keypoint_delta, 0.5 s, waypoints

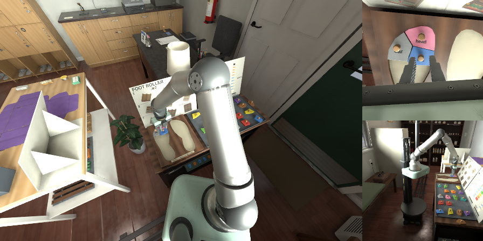R -117 674 429, -1 100 1, 82 1 57, 25. Base. Head 10 54. Camera 734, 0 81 59, 100 0 0

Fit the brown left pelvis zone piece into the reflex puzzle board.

R608472538494499519503499503 B500500500
